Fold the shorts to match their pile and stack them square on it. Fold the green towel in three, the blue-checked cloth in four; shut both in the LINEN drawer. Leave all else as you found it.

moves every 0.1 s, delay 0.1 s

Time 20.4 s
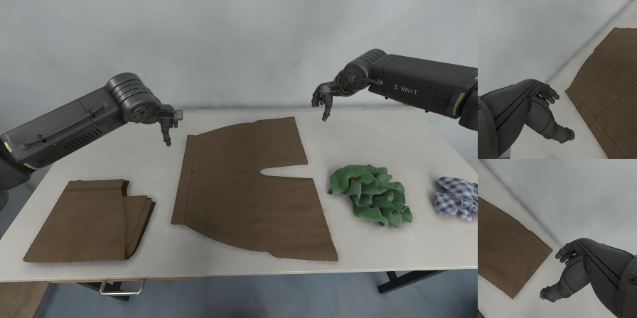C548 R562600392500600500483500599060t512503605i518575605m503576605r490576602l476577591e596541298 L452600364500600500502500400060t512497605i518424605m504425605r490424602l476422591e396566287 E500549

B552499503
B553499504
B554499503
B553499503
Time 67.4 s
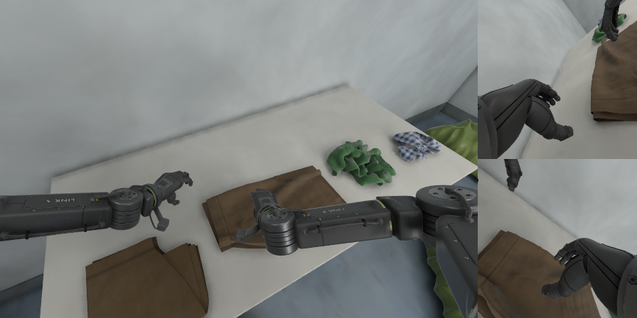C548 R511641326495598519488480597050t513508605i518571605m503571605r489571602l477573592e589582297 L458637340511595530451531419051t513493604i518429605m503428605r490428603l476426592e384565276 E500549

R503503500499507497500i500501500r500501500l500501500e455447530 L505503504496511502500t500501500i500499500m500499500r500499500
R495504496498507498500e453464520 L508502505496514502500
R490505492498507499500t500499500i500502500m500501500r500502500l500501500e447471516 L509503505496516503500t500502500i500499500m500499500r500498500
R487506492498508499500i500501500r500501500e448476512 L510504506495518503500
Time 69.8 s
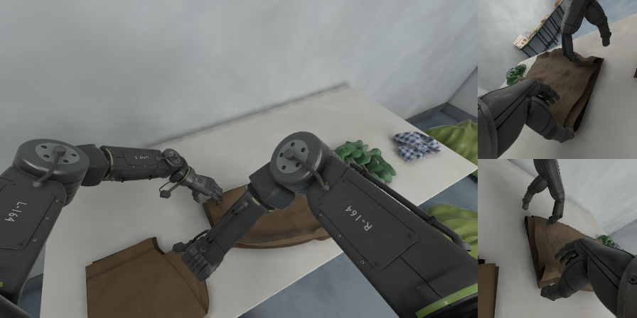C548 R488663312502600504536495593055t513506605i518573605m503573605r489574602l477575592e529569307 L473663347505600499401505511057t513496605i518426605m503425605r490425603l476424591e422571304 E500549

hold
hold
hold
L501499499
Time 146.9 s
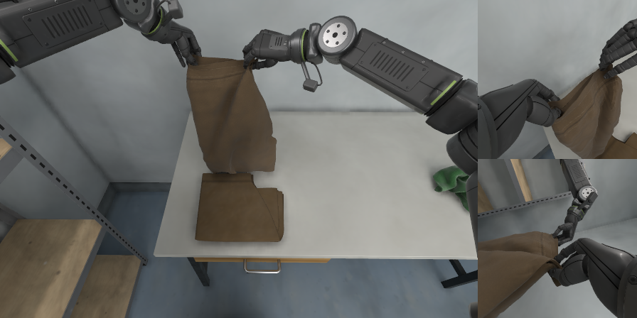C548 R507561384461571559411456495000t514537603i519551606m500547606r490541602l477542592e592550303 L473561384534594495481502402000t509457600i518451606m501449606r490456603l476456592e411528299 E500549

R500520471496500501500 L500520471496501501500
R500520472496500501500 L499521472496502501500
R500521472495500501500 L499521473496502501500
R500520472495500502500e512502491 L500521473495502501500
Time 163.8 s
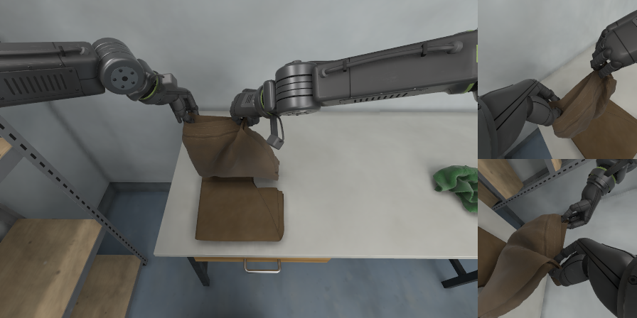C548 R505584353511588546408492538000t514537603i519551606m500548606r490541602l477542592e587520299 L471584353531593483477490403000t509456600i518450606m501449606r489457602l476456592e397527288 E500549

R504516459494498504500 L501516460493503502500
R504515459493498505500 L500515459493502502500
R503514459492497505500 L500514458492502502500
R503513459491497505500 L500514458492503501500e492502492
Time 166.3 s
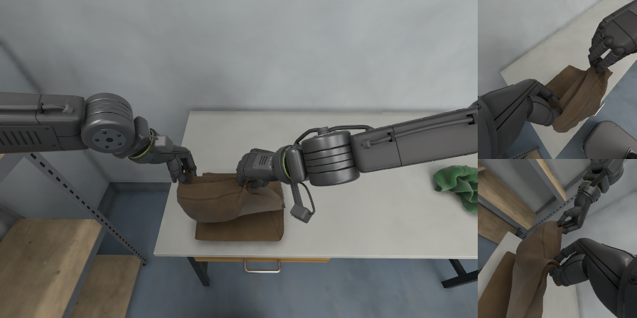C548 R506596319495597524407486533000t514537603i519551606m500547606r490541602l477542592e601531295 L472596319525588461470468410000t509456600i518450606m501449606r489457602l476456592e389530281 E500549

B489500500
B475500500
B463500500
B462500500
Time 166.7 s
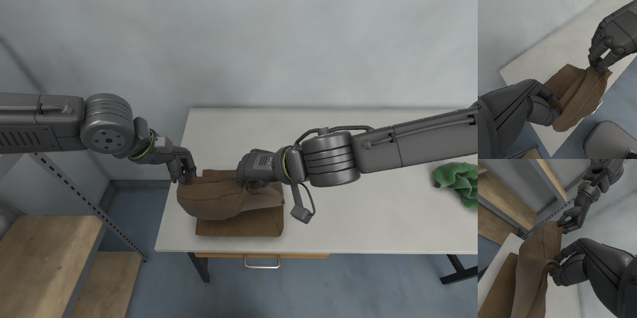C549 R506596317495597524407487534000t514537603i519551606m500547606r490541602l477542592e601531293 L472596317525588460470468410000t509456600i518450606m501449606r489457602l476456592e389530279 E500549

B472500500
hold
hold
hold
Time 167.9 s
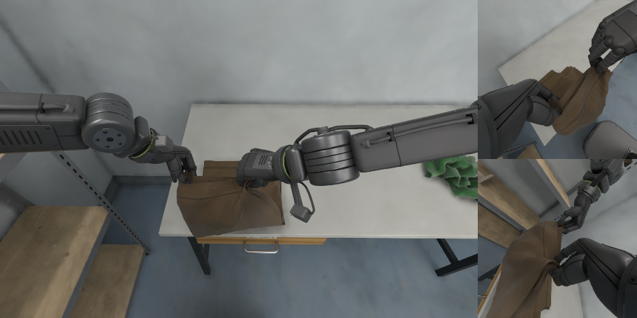C548 R506596319495597524407486533000t514537603i519551606m500547606r490541602l477542592e601531294 L472596319525588461471468410000t509456600i518450606m501449606r489457602l476456592e389530281 E500549

hold
R500498497 L500499497
hold
hold
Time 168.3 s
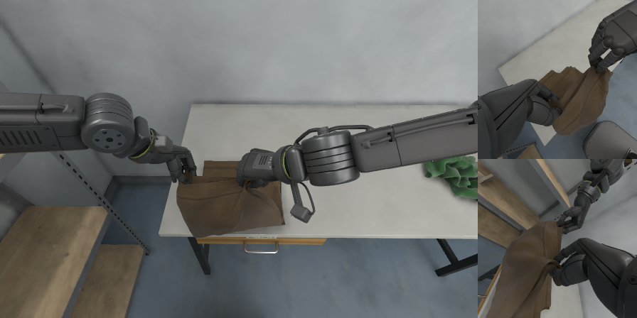C548 R506596319495597525407486533000t514537603i519551606m500547606r490541602l477542592e601531295 L472596319525589461471469410000t509456600i518450606m501449606r489457602l476456592e389530281 E500549

L500500499
R501500498
hold
hold
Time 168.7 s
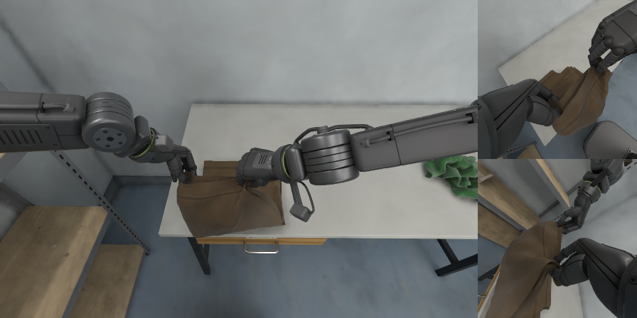C548 R506596319495597524407486533000t514537603i519551606m500547606r490541602l477542592e601531294 L472596319525588461471468410000t509456600i518450606m501449606r489457602l476456592e390530281 E500549

hold
B503500500
B512500500
B525500500
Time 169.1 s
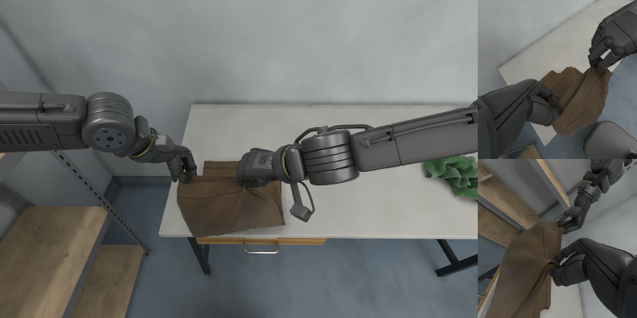C548 R506596319495597525407486533000t514537603i519551606m500547606r490541602l477542592e601531295 L472596319525589461471469410000t509456600i518450606m501449606r489457602l476456592e390530281 E500549

B534500500
B535500500
B528500500
B514500500
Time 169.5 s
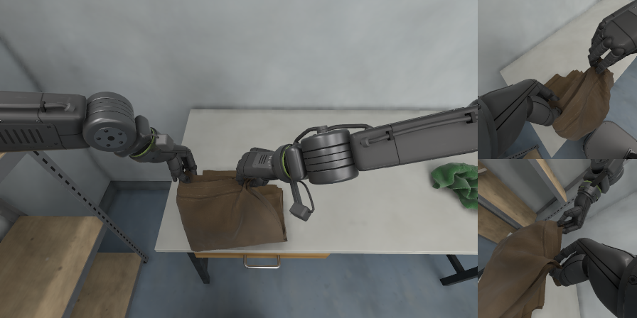C549 R506596319495597524407486533000t514537603i519551606m500547606r490541602l477542592e601531292 L472596319525588460471468410000t509456600i518450606m501449606r489457602l476456592e390530278 E500549

hold
hold
hold
hold
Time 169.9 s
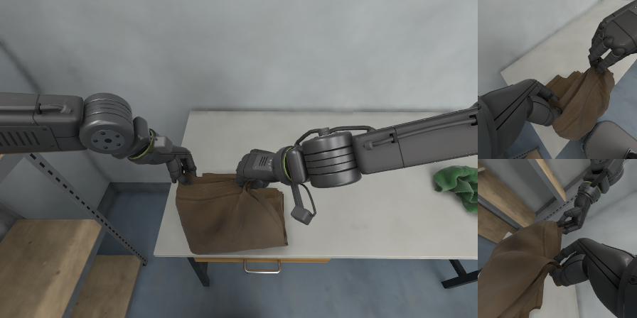C548 R506595318494597525407486533000t514537603i519551606m500547606r490541602l477542592e601531296 L472595318525589461470469410000t509456600i518450606m501449606r489457602l476456592e389530281 E500549

hold
hold
hold
hold
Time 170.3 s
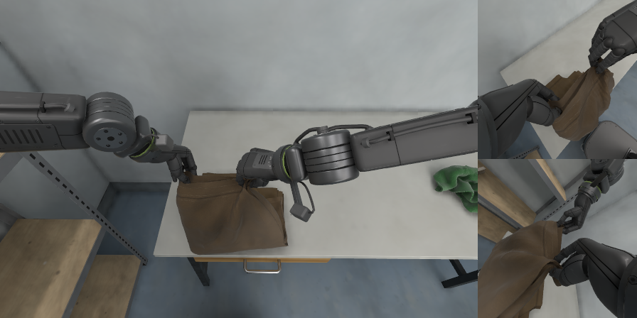C548 R506596319495597524407486533000t514537603i519551606m500547606r490541602l477542592e601531294 L472596319525588460471468410000t509456600i518450606m501449606r489457602l476456592e390530280 E500549

hold
hold
hold
R500500500 L500500500
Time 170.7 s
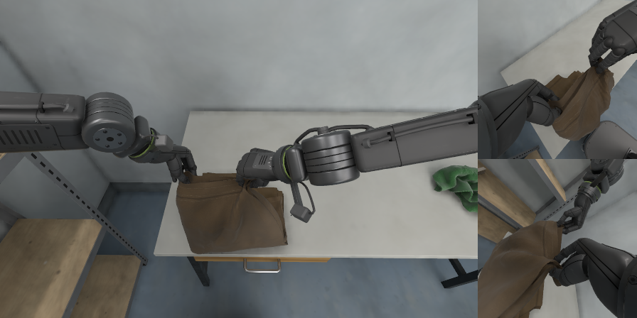C548 R506596319494597525407486533000t514537603i519551606m500547606r490541602l477542592e601531295 L472596319525589461471468410000t509456600i518450606m501449606r489457602l476456592e390530281 E500549

R500499499
hold
Rm504486493
hold
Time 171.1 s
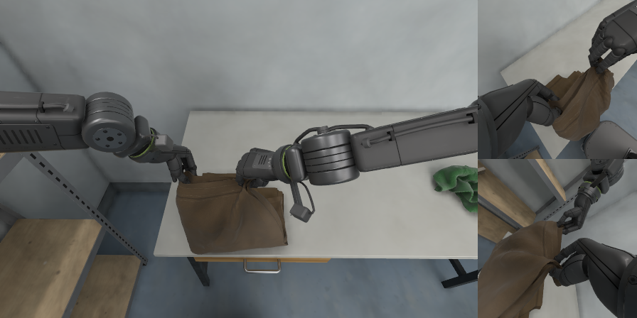C548 R506596319494597524407486533000t514537603i519551606m500547606r490541602l477542592e601531295 L472596319525588461471468410000t509456600i518450606m501449606r489457602l476456592e390530281 E500549

hold
hold
R501496503501501499500 L501495503501500500500
R501491507502501499500 L501490507502499500500
R502484513503501498500 L501484513503499499500
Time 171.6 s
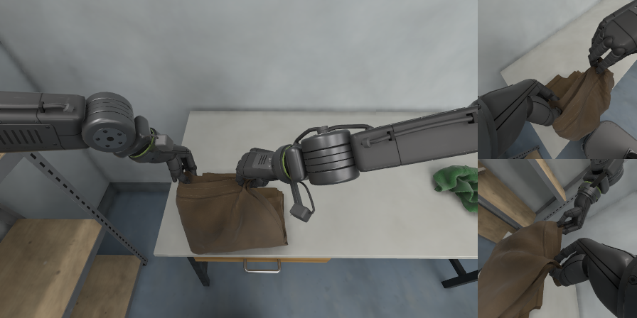C548 R506595319495597525407486533000t514537603i519551606m500547606r490541602l477542592e601531295 L472596319525588461471468410000t509456600i518450606m501449606r489457602l476456592e390530281 E500549

R502479517504501497500 L500480517504499499500
R502477519505502496500 L501477519504499499500
R502475520506502496500 L501475520504498499500
R502475520506502496500 L501474520504498499500
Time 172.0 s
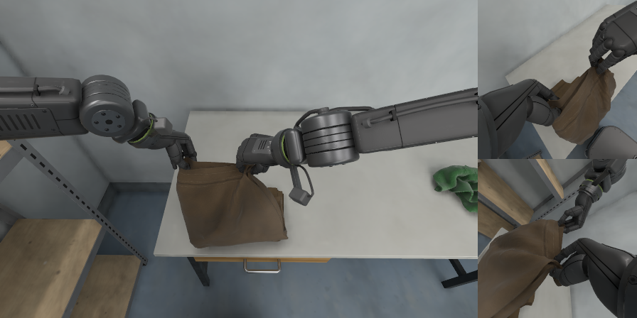C548 R506589325498596529407488534000t514537603i519551606m500547606r490541602l477542592e599525294 L473590325526590465471472408000t509456600i518450606m501449606r489457602l476456592e390528281 E500549

R502474520506502497500e492479495 L501474520505498499500
R502474520505502497500e492480495 L501474519505499499500
R503474519505502496500e492481495 L501473519505499499500
R503473518505502496500e492483496 L501472518504498499500
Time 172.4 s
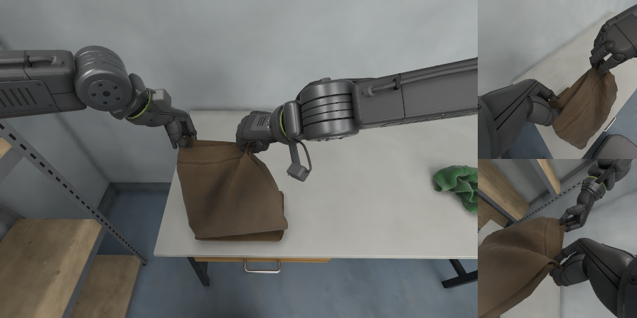C548 R507582332502594535407489535000t514537603i519551606m500547606r490541602l477542592e597518292 L473582332528591469473477407000t509456600i518450606m501449606r489457602l476456592e392526282 E500549

R503472517505502496500e493483495 L501471517504498499500
R503470516505502496500 L501469516505498499500
R503469515505503496500 L501468515505499499500
R503469515505503496500 L501469515505499500500e508488501
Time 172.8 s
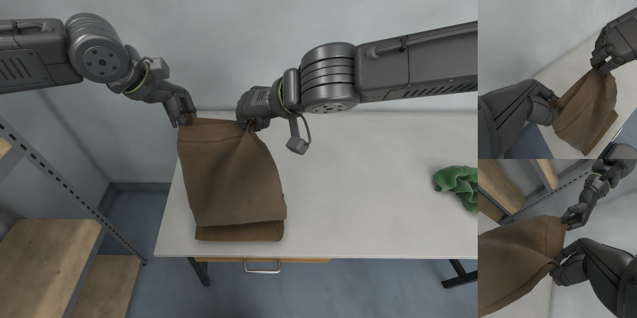C548 R507571339507591540407491536000t514537603i519551606m500548606r490541602l477542592e594512290 L474571339530592475475482405000t509456600i518450606m501449606r489457602l476456592e394523282 E500549

R503470516505503496500 L501470515504498500500
R503473517505502496500 L502473517504498499500
R504477519505503496500 L502476518504498499500
R504481522506503496500e489492502 L502480521505498499500
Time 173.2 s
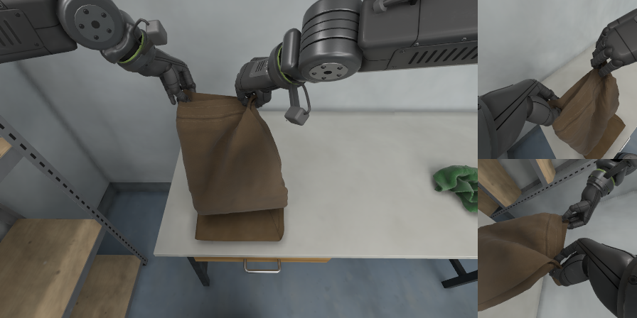C548 R508561345512588545408493538000t514537603i519551606m500548606r490541602l477542592e592508289 L474561345531593480476487404000t509456600i518450606m501449606r489457602l476456592e397519283 E500549

R504484525506504495500e487493504 L502483524506498499500
R504487528505504495500e486495506 L502486527506498499500
R505489530505504495500e486499508 L502488530506498498500
R506493532505503496500e486501510 L503491531506498499500
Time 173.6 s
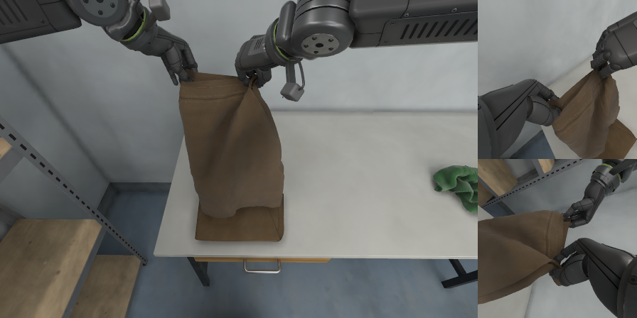C548 R508555353517585550409495541000t514537603i519551606m500548606r490541602l477542592e588505289 L475556353532594485478492403000t509456600i518450606m501449606r489457602l476456592e400517286 E500549

R506496532505503496500 L503495531506497499500
R507498532 L504497531505498499500
R507499531503502498500 L504498531504498499500
R507500528503501498500 L504499528
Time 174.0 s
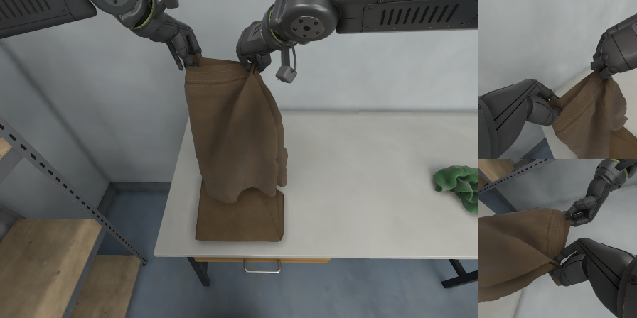C548 R510553364523581554410497543000t514537603i519551606m500548606r490541602l477542592e583506292 L476553364533594492480499402000t509456600i518450606m501449606r489457602l476456592e405518290 E500549

R507500525 L503499524502499500500
R506500519 L502499518502499500500
R505500513 L501499513
R504500507 L500499507
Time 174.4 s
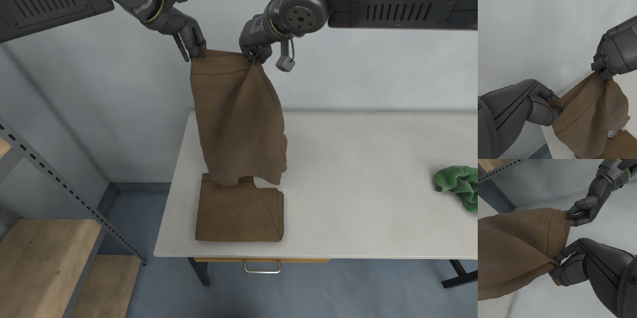C548 R511553374524580556410497543000t514537603i519551606m500548606r490541602l477542592e581509295 L478553374534594495481501402000t509456600i518450606m501449606r489457602l476456592e411520295 E500549

hold
hold
L499499498501500500500
hold
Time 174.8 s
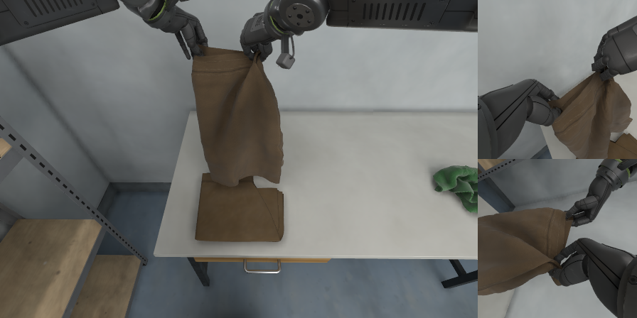C548 R511553377524579556410497543000t514537603i519551606m500548606r490541602l477542592e580510296 L478553377534594496481502402000t509456600i518450606m501449606r489457602l476456592e412520296 E500549

hold
hold
hold
hold
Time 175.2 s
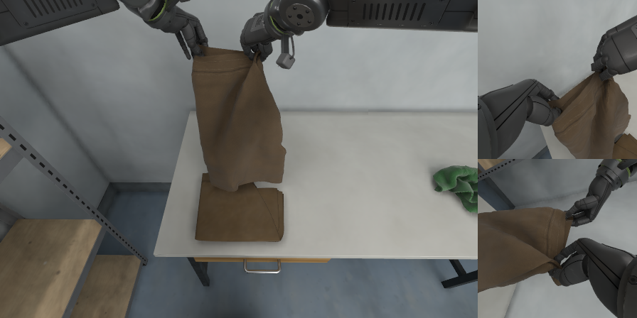C548 R512553377524579556410497543000t514537603i519551606m500548606r490541602l477542592e580510296 L478553377534594496481503402000t509456600i518450606m501449606r489457602l476456592e412520296 E500549

hold
hold
hold
hold
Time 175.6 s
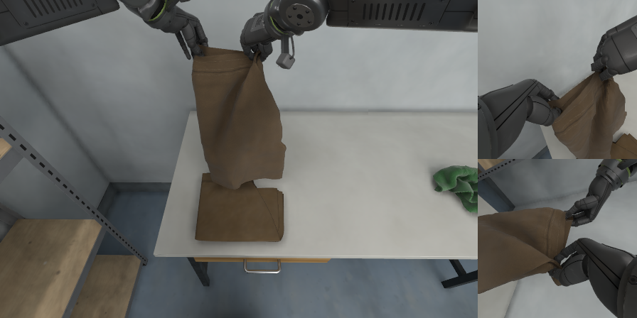C548 R512553377524579556410497543000t514537603i519551606m500548606r490541602l477542592e580510296 L478553377534594496481503402000t509456600i518450606m501449606r489457602l476456592e412520296 E500549

hold
hold
hold
hold
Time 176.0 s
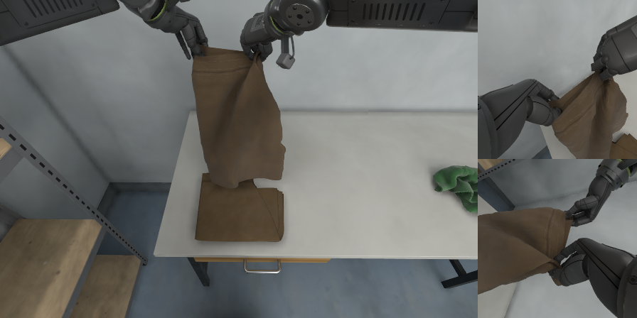C548 R512553377524579556410497543000t514537603i519551606m500548606r490541602l477542592e580510296 L478553377534594496481503402000t509456600i518450606m501449606r489457602l476456592e412520296 E500549

hold
hold
hold
hold
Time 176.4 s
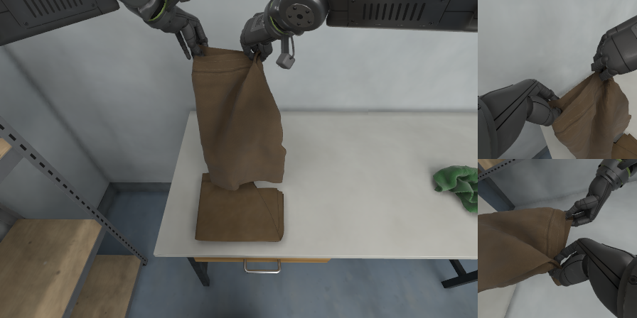C548 R512553377524579556410497543000t514537603i519551606m500548606r490541602l477542592e580510296 L478553377534594496481503402000t509456600i518450606m501449606r489457602l476456592e412520296 E500549

hold
hold
hold
hold
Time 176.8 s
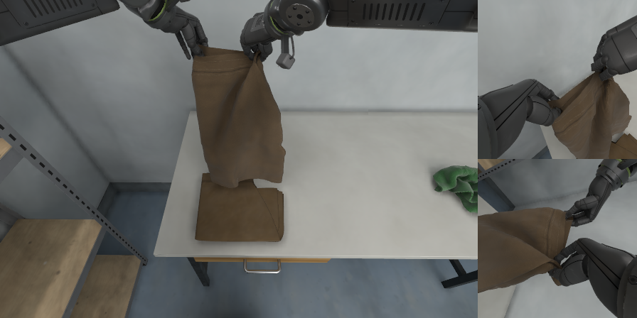C548 R512553377524579556410497543000t514537603i519551606m500548606r490541602l477542592e580510296 L478553377534594496481503402000t509456600i518450606m501449606r489457602l476456592e412520296 E500549

hold
hold
hold
hold
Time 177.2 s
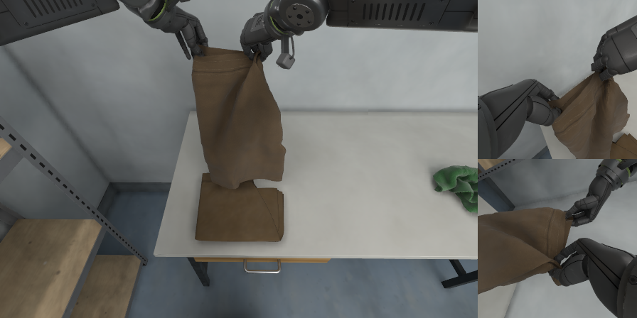C548 R512553377524579556410497543000t514537603i519551606m500548606r490541602l477542592e580510296 L478553377534594496481503402000t509456600i518450606m501449606r489457602l476456592e412520296 E500549

hold
hold
hold
R506499506501501499500 L502498505502499499500
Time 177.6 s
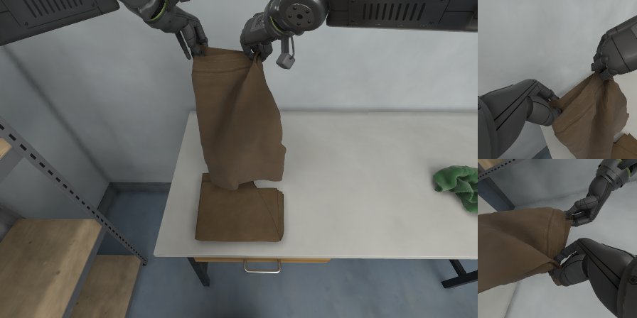C548 R512553377524579556410497543000t514537603i519551606m500548606r490541602l477542592e580510296 L478553377534594496481503402000t509456600i518450606m501449606r489457602l476456592e412520296 E500549

R511498513 L507497512504498499500e512500506
R518497523e498509506 L514497522507497499500e520500510
R524497530501501500500e498513508 L520496529510496498500e526501513
R529497534502501499500e498516510 L524497532511496498500e530504515
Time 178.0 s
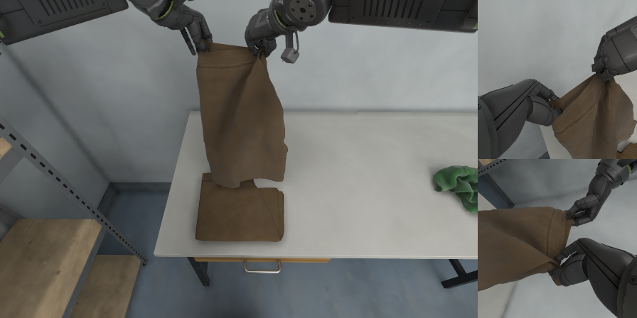C548 R514552381525579556410497543000t514537603i519551606m500548606r490541602l477542592e580511298 L481552381535594500483507402000t509456600i518450606m501449606r489457602l476456592e416520298 E500549

R530499534e499518511 L526497532512495497500e532505515
R531499532e498519511 L527498530512495497500
R532500531502501499500e498520511 L528498528512495497500
R535501530e498521510 L530500527512496498500
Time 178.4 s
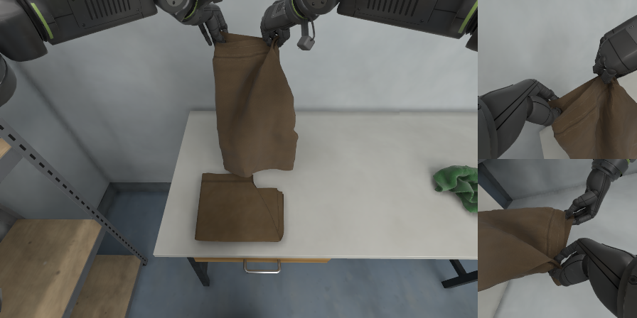C548 R524551394525578557410497544000t514537603i519551606m500548606r490541602l477542592e580516300 L491552394537591516489521403000t509456600i518450606m501449607r489457602l476456592e426521302 E500549

R538503529503501498500 L534501528512496498500
R541506528 L536505527511496498500
R541511526503501498500 L536509524511496497500
R531518518 L526516516509496498500
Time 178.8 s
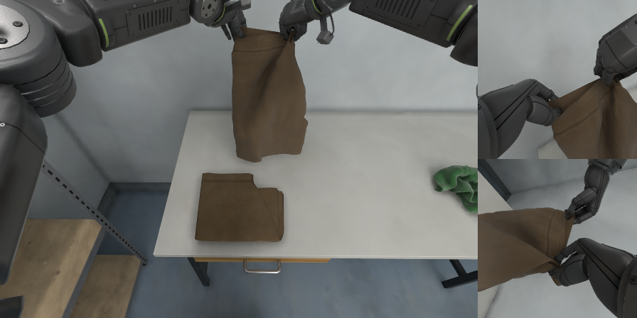C548 R536552405526576559410497543000t514537603i519551606m500548606r490541602l477542592e580523303 L503553405538588528493533406000t509456600i518450606m501449607r489457602l476456592e440524307 E500549

R518524508 L513523507507497498500
R503530499 L498529499
R491533494e501509501 L486533494501499499500
R478531491 L474530490498500500500
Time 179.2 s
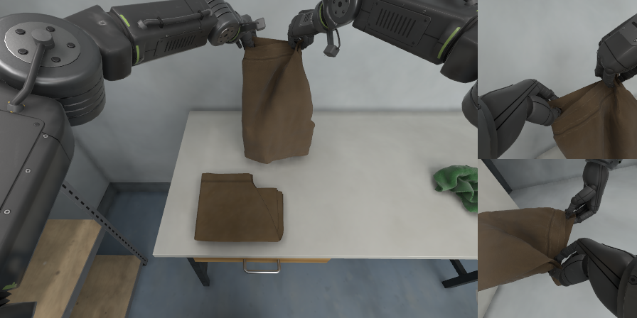C548 R541559408527575561410497543000t514537603i519551606m500548606r490541602l477542592e580529305 L508559408539585536496540408000t509456600i518450606m501449607r489457602l476456592e447529309 E500549

R469526489 L464525488496501501500
R462520487 L457518487495502501500
R459515485 L454514485494502501500
R458512483499500500500e479492505 L454510483493503501500
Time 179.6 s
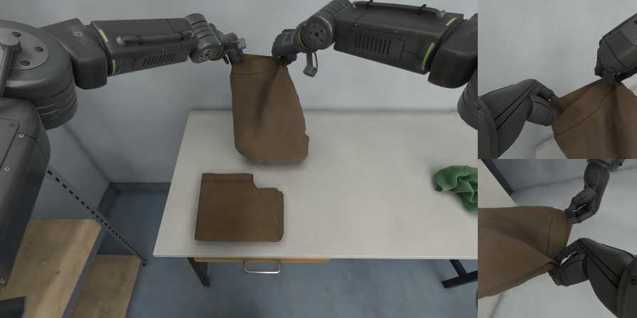C548 R532569406527575561410497544000t514537603i519551606m500548606r490541602l477542592e579529305 L499569406538587532495537407000t509456600i518450606m501449607r489457602l476456592e437530308 E500549

R460510480 L455508480492503502500
R462508478498500501500 L458506478491503502500
R465507475497501501500 L461505475491503502500
R469505472497501501500 L465503472491504502500
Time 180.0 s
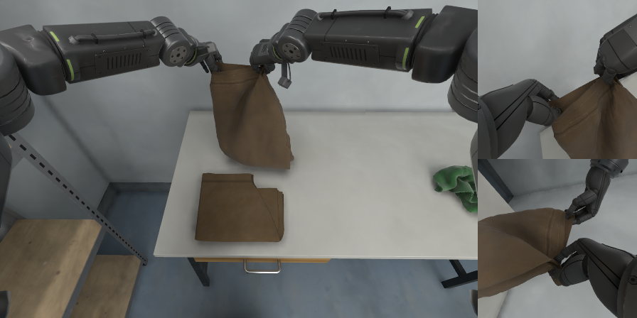C548 R516573399526576560410497543000t514537603i519551606m500548606r490541602l477542592e573525306 L483573399538590522491527404000t509456600i518450606m501449607r489457602l476456592e424531305 E500549

R472504468496501502500 L468503468490504502500
R477504463495501502500e497489496 L473502463490504502500
R482503459495500502500e501488494 L477502460490504502500e472495482
R489505457495500503500e508490493 L484503458490504502500
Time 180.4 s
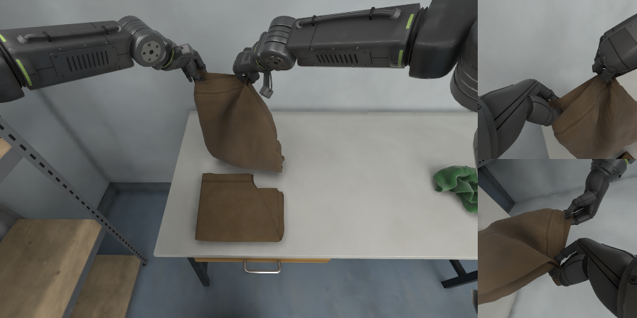C548 R506574388525579556410497544000t514537603i519551606m500548606r490541602l477542592e571521305 L473575388537593510486516402000t509456600i518450606m501449607r489457602l476456592e412530299 E500549

R495506457495499503500e514493492 L491505457489504503500
R500509457495498504500e518495492 L496507457489504503500
R502511457494497504500 L498510457489504503500
R503513457494497505500 L499512457490503502500
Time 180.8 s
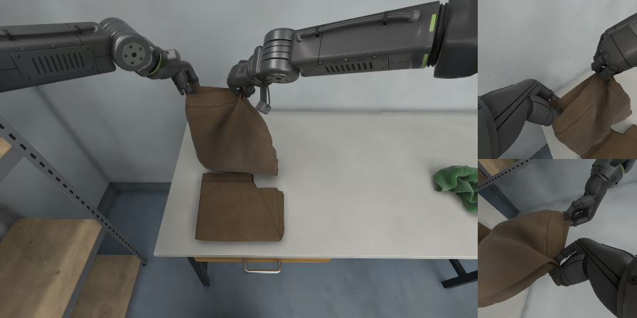C548 R504576374520583553409496542000t514537603i519551606m500548606r490541602l477542592e575517303 L470577374534594497482504402000t509456600i518450606m501449607r489457602l476456592e404528294 E500549

R503514457494498504500 L499514457490503502500
R503515457494498504500 L499514457491503502500
R503516457494498504500 L499516457491503502500
R503517458494498505500 L500517458492503502500
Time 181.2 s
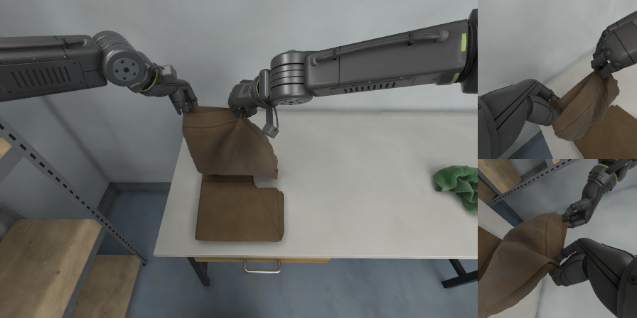C548 R504581359514587548408493539000t514537603i519551606m500548606r490541602l477542592e583518300 L470582359532594486478493403000t509456600i518450606m501449607r489457602l476456592e399528289 E500549

R504519459494498505500e517511496 L501519459493503502500e490502491
R504519459493498504500 L501519459493503502500e491500491
R504520459493498504500 L501519459493503501500
R503519459493498504500 L501518459492503501500
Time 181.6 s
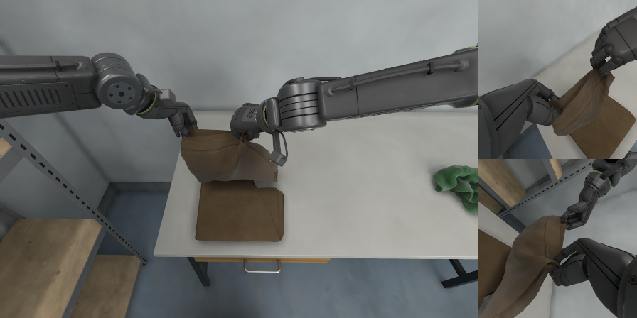C548 R504588345508591542407491537000t514537603i519551606m500547606r490541602l477542592e589522299 L471588345530593477475485404000t509456600i518450606m501449607r489457602l476456592e395528286 E500549

R503518459492498505500 L501518459492503502500
R503518459491497506500 L500518459492503502500
R503517460491497506500 L500518459492503502500
R503516463492498505500 L500516462493503501500e495504495
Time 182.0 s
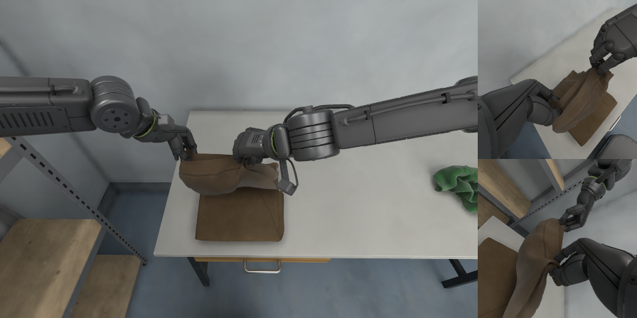C548 R505594331501594533407488534000t514537603i519551606m500547606r490541602l477542592e595528298 L471594331527591468473476407000t509456600i518450606m501449607r489457602l476456592e392530283 E500549

R502513467493499504500 L500513467494502501500
R501511474494499503500 L500510474495502501500
R501508480495499502500 L500508480496501501500
R501504488 L499505487497501501500
